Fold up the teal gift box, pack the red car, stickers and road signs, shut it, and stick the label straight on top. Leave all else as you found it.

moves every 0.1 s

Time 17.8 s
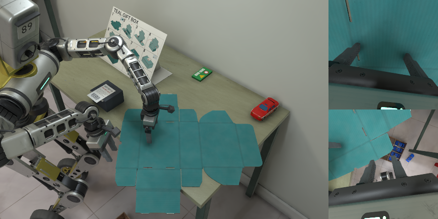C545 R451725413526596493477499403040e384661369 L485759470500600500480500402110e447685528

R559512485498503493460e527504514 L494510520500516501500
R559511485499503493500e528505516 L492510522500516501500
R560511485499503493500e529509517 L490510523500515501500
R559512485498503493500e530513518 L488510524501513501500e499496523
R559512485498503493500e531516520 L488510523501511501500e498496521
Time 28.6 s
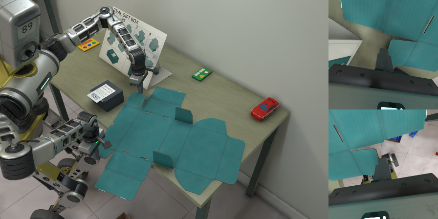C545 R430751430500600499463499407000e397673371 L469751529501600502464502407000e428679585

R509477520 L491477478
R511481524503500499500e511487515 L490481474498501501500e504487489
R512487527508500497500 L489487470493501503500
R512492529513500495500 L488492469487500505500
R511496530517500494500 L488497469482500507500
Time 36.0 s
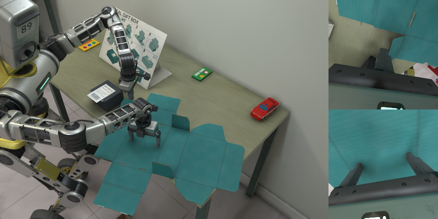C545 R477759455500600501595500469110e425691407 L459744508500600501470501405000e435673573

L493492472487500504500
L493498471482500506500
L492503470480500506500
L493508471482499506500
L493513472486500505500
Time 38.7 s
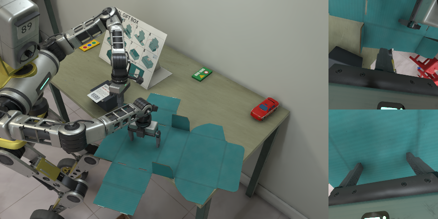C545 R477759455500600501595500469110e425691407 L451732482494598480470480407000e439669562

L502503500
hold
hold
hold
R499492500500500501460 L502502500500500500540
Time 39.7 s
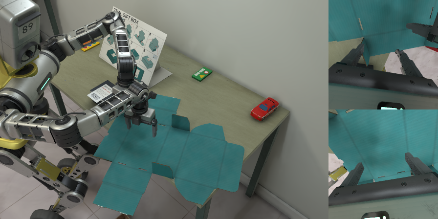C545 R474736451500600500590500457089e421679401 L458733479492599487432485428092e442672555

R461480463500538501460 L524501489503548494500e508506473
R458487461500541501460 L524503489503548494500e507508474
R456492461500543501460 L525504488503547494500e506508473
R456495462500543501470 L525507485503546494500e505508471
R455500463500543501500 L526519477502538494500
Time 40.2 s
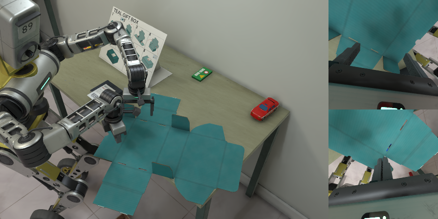C545 R452729431500600500537500407000e403672377 L471734472496600498400496506110e446676540

R454505465500543501500e457501465 L526534471502527496500
R453508467500543501500e454503468 L518550476501514498500
R456509470500540501500e455507472 L509558487
R472507482500525501500 L503546496
R490504493500509501500 L501528499
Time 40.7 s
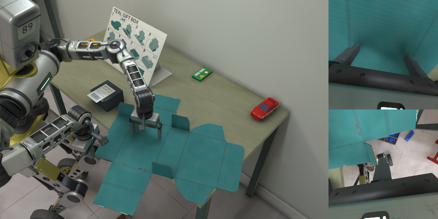C545 R430732416500600501470501405000e382674362 L479757463499600501405499531110e447690526

R499501499 L501516500
L500514500
hold
R501502502 L500514502
R502501512500502500500 L503514510500502500500
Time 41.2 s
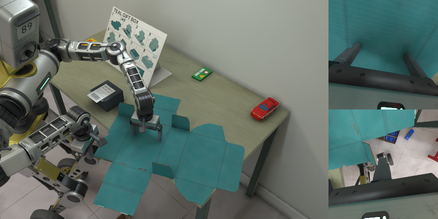C545 R429732416500600500469500405000e382674362 L479759463500600500405500530110e448691526

R503500525500504500500 L507514521501505500500
R504500538500506501500 L512514533501507500500e502502524
R505500546500507501500 L515514540501508500500e502501527
R505500550500507500500 L516514544501508500500
R506500552500507500500e535485536 L516514546502509500500
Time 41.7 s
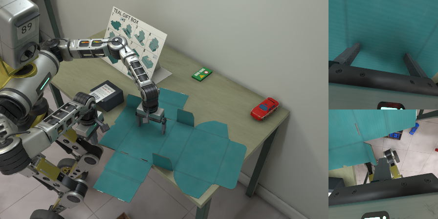C545 R431732436500600500459500409000e397668373 L485759476500600499409500541110e448691537

R506500552501507500500e532486539 L516514545502509499500
R506501549501507500500e528489539 L515514543501508500500
R505501542501506500500 L513514537501507500500
R505500533500505500500 L511514531501506499500
R503500519 L506514521
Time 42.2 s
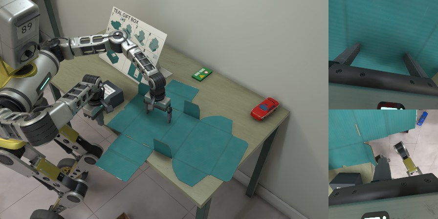C545 R433732459500600500449500414000e411663392 L491759493500600499415500553110e447691549

hold
L501514506501501500500
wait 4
R502501500
hold
R503501500
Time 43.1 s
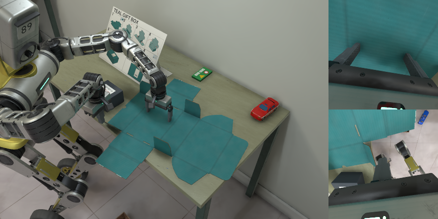C545 R433732461500600500448500414000e411663393 L492759495500600499416500554110e447691550

hold
hold
hold
R500515502500501500500
R500530503
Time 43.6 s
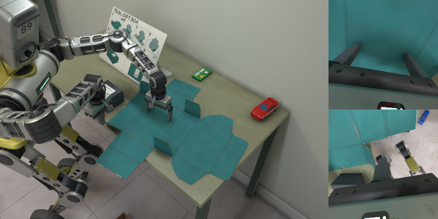C545 R433736461500600500448500415000e412663394 L492759495500600499416500554110e447691550

R500537504500502501500
R501532506
R506516512500501500500
R512498519501500499500e507498516
R516489524506500496500e503496511
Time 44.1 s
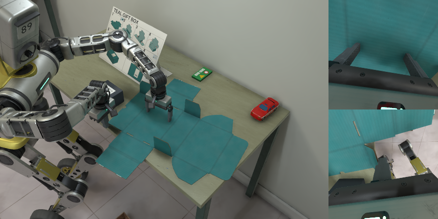C545 R436744467501600502446502416000e417669399 L492759495500600499416500554110e447691550

R518490526511500493500e500499501
R519495526515500491500e500505495
R518500526517500490500e500509492
R517507526516500490500e502511494
R517512525513500492500
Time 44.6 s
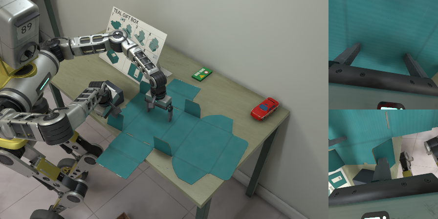C545 R445744481518594528449533420000e418671398 L492759495500600499416500554110e447691550

R515517523507500496500
R514520520
R511522516497500502500
R509522512492500505500
R506521508490500507500
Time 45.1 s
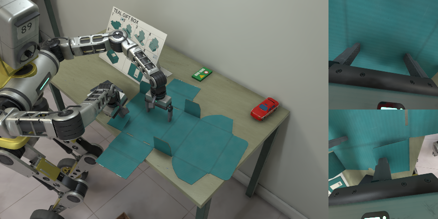C545 R450753489517595527449531420000e424678408 L492759495500600499416500554110e447691550

R504518506491500506500
R503512503494500504500
hold
hold
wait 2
R501499501
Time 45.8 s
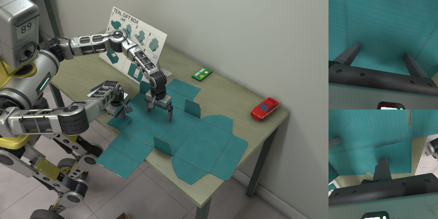C545 R451757491511598518447520418000e426681415 L492759495500600500416500554110e447691550

R500475500e495482495
R496447499
R482439496498500501500
R464449494495500503500
R447471493489500507500e488470504
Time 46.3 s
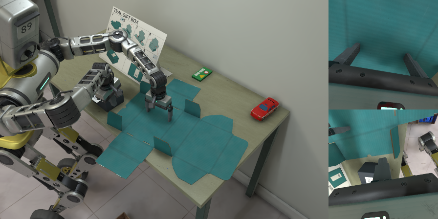C545 R440732489508599513447516417000e421667412 L492759495500600499416500554110e447691550

R441490492485500510500e493478516
R460500495489500508500e497489514
hold
R499502499
hold
hold
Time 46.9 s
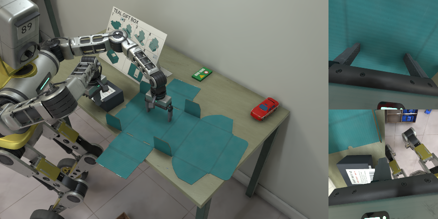C545 R426731487500600501446501416000e419661416 L492759495500600499416500554110e447691550

R502518499 L499517503501500500500
R504535498 L498520500
R506543497500499500500 L497521500
R508540496
R510525494
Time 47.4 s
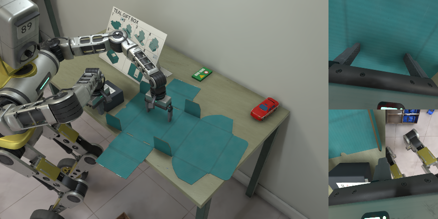C545 R427747486500600501447501415000e423669417 L492759495500600500416500554110e447691549

R513508492
R516492491
R517482491
R522477488499500500500e494489490
R527478484
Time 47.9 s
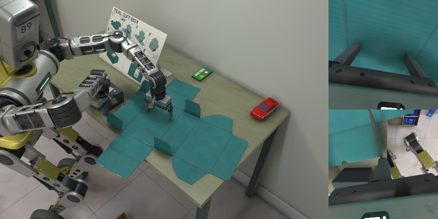C545 R434743481499600501447501415000e422668413 L492759495500600500415500553109e447691549

R532482480
R536487478 L497521501500500500500
R538494476
R538501476
R536509477
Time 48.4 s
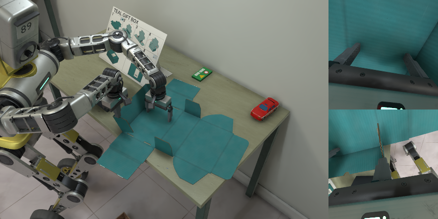C545 R448735472500600501447501415000e420669406 L492759495500600500415500553109e447691549

R533510480499500499500e502507497
R528489483495500493500e496489502
R527465485490500485500e490472506
R537466479485500476500
R551483471483500473500
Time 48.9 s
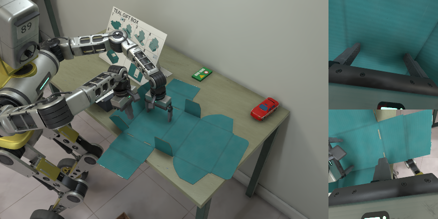C545 R466727461520597488447501415000e418662407 L492759495500600500415500553109e447691549

R559498465488500481500
R560504464495500492500e506511502
R560509463498500498500
R560511464
R557518465
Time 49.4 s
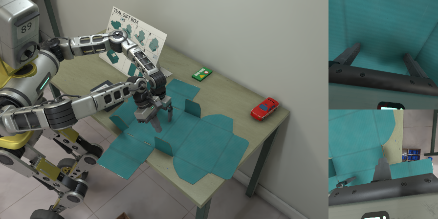C545 R497728442537590477447500415000e421669410 L492759495500600500415500553109e447691549

R550527470
R531546483
R511559495
R501544501
hold
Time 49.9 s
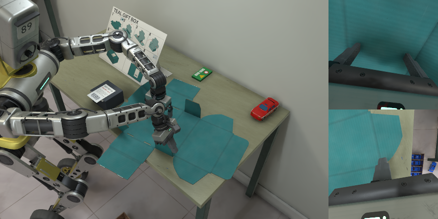C545 R510747434537590477447500415000e427686415 L492759495500600500415500553109e447691549

R501503500
R502502500
hold
hold
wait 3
R501503500
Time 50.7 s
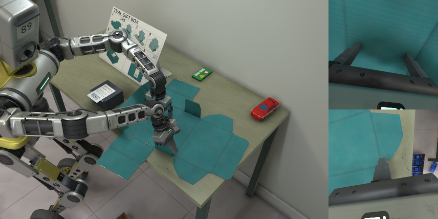C545 R510748434537590477447500415000e427686415 L492759495500600500415500553109e447691549

hold
R502503500
hold
hold
R497502503
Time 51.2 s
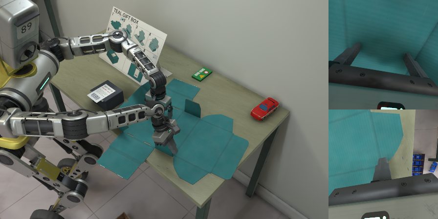C545 R510749434537590477447500415000e427687415 L492759495500600500415500553109e447691549

R493501505
R491496507
R488492510
R484488512
R481485514
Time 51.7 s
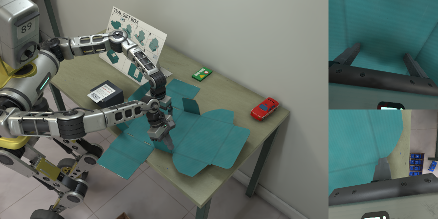C545 R505743436538589476447500415000e425681411 L492759495500600500415500553109e447691549

R478485516
R476486518
R471492521
R469498522
R468504522e495489497
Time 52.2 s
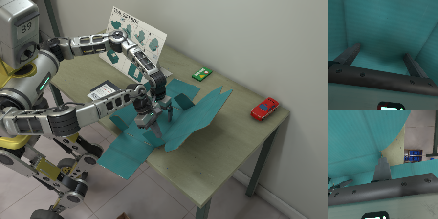C545 R492735445539589476447501415000e422673407 L492759495500600500415500553109e447691549

R468510521e497491500
R471519518e499497501
R476524515
R487522508
R496517502
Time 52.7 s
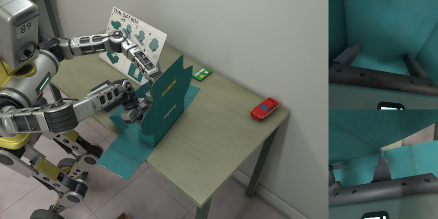C545 R480737453539589476447501415000e421670408 L492759495500600500415500553109e447691549

hold
hold
L497496501500500500463
L497471503e497482508
R496517502501499504500 L497448510499499499500e494472516
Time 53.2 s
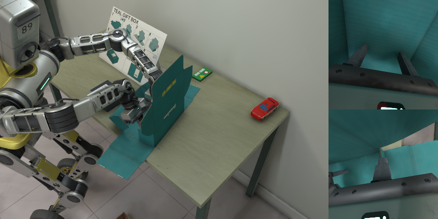C545 R480737453540589476446501416000e421669407 L491755495500600501416499554072e447688550

L493443520e490470524
L489450529499499500500e486474532
L488456537500498501500
L488467545
L490481550
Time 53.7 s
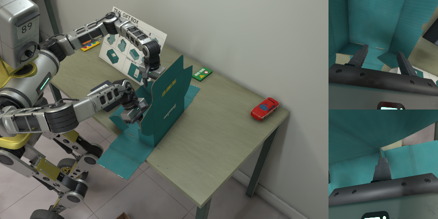C545 R480737453540589476447502416000e421669407 L485729512500600500414500551072e439676567

L494506548
L499526539e485511528
L504529521
L508519504
L514510493
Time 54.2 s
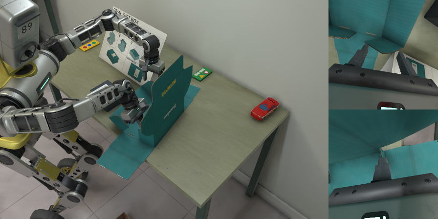C545 R480737453540589476447501416000e421669407 L485736528500600500414500552072e434680578

L519504489
L521500487
L522502487
L522505488
L522508488
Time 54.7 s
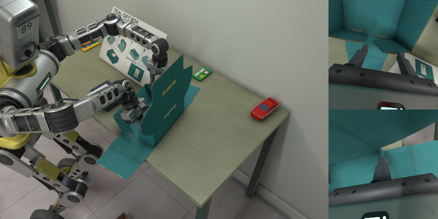C545 R480737453540589476447502416000e421669407 L495735522499600501414499552073e440681568

L522511489
L520514489
L515518492
L509521496
L504519500
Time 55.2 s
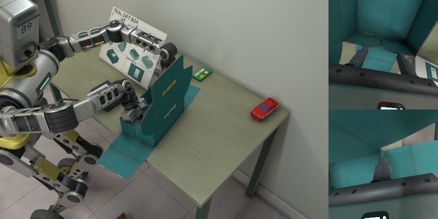C545 R480737453540589477447502415000e421669407 L503738517500600501414499552071e445683558

L501518502
Le498502505
hold
hold
R485497489502499507540
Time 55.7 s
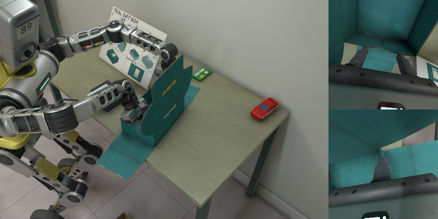C545 R480737453540589477447502415000e421670407 L504738516500600500414499552071e445682557

R471481475504499510540
R463480460507500512540e473488450
R454493456508500515530e468497445
R450504453509500516500e463506443 L500516503
R449508452509500516500e460514446 L502516502
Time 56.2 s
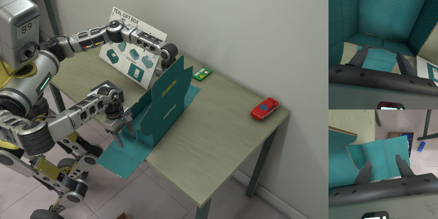C545 R459732434520597489447501415060e406667383 L504738516500600500414500552071e445682557

R451513453509500516500e457517451
R455521454508499514500e457521458
R464537459505499510500e463525467 L501516502501499500500
R474547468502500506500e473525477
R486534482
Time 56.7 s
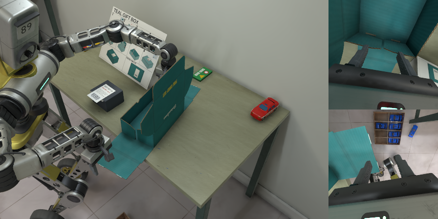C545 R438744413501600500448501415060e386679362 L504738516501600500414501551072e444682557

R496513494
R501502499500500501500
hold
hold
hold
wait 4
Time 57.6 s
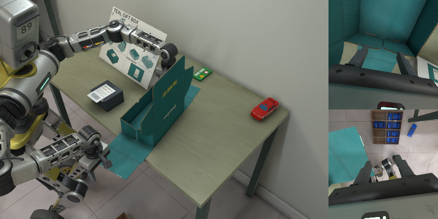C545 R436749410500600501448500415060e385680361 L504738516501600500414501551072e444682557

R499519503500501500500 L500518502501500501510
R497534505 L500519502
R497532504 L500520502
R501520503 L500523502
R504509504
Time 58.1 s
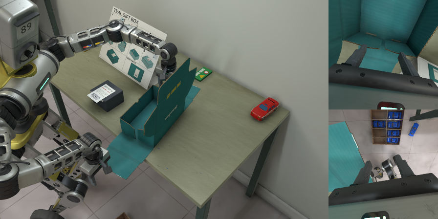C545 R435761411500600501447500415060e387685362 L504738516502600499414502551080e444682557

R506503506 L499521503
R506499506500501500500 L499520503
R504497504 L499519503
R504491504
R505484505
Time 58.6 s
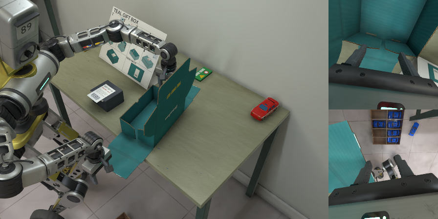C545 R436760413499600500446500416059e389684363 L504738516502600499414502551080e444682557

R506479507e502487504
R508477510e504486505
R510476512
R511477514
R513479517
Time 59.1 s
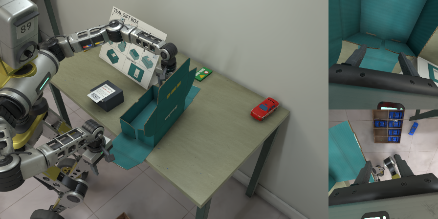C545 R438748417499600500446500416059e391678365 L504738516502600500414502551080e444682557

R514481519
R516485521
R518489524
R521496530
R522505533e528496527
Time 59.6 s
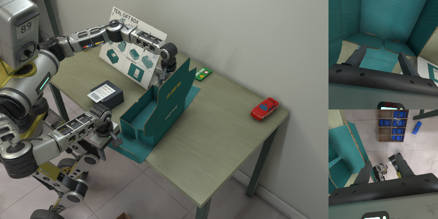C545 R446740428500600500446500416060e401674373 L504738516501600500414502551080e444682557

R514520521
R505533505
R499540496
R498536495
R500515499
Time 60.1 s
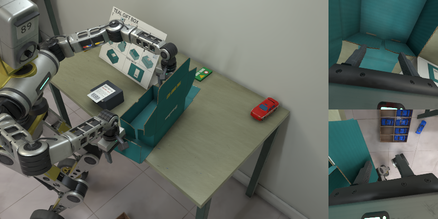C545 R448754432500600501446501416060e406680377 L504738516502600500414502551080e444682557

R504492504
R508477510e504486509
R511471515
R514472519
R516475523
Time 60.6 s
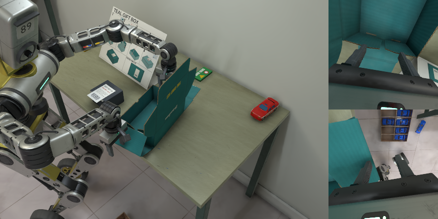C545 R451744437500600500446500416059e408675381 L504738516502600500414502551080e444682557

R519479526
R520483528
R521489529
R521493529
R521498529e515498531
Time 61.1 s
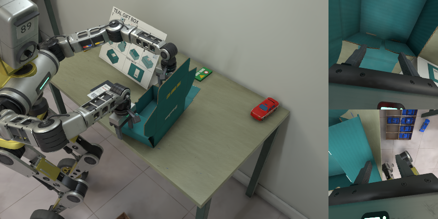C545 R460736451500600501446501416060e416672394 L504738516501600500414501551080e444682557

R520503528
R516512521
R511522514
R507531507
R504535503
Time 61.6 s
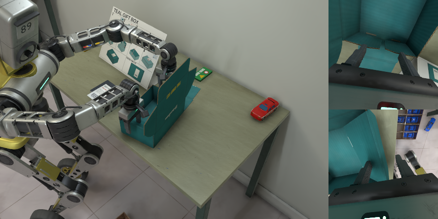C545 R466740461500600501446501416060e422676405 L504738516501600500414501551080e444682557

R502537501
R501535500e504514503
R501523500
hold
hold
